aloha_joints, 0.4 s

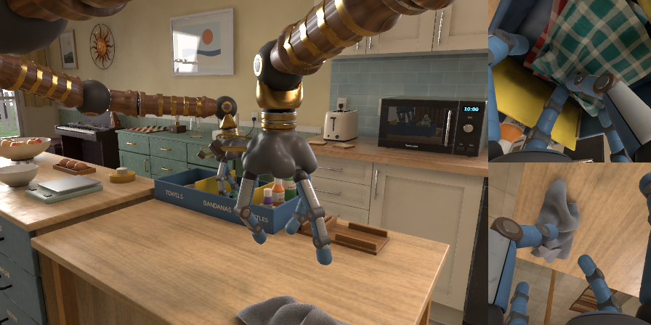R joints 82 98 -105 141 83 -74 77, 429 -363 179, 0 0 -100, 95 -33 0, 47, tips 0 -35 179, 116 0 177, 0 32 178, -116 0 177. L joints 20 71 -83 60 81 -78 -51, 840 44 74, 0 -24 -97, -1 97 -24, 1, tips 0 7 177, 80 0 179, 0 -13 180, -80 0 179. Torso joints 412. Base. Camera -70 -678 437, 77 60 -23, 61 -79 0
[0.347, 1.242, -1.447, 1.055, 1.409, -1.354, -0.887, 0.00, 0.000, 0.007, 0.177, 0.080, 0.000, 0.179, 0.000, -0.013, 0.180, -0.080, 0.000, 0.179, 1.436, 1.712, -1.836, 2.455, 1.448, -1.291, 1.351, 0.24, 0.000, -0.035, 0.179, 0.116, 0.000, 0.177, 0.000, 0.032, 0.178, -0.116, 0.000, 0.177, 0.412, 0.000, 0.000, 0.000]

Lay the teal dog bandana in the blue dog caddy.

[0.321, 1.226, -1.441, 1.028, 1.404, -1.334, -0.892, 0.00, 0.000, -0.002, 0.171, 0.081, 0.000, 0.179, 0.000, -0.001, 0.173, -0.080, 0.000, 0.179, 1.436, 1.712, -1.836, 2.455, 1.448, -1.291, 1.351, 0.24, 0.000, -0.035, 0.179, 0.116, 0.000, 0.177, 0.000, 0.032, 0.178, -0.116, 0.000, 0.177, 0.412, 0.000, 0.000, 0.000]
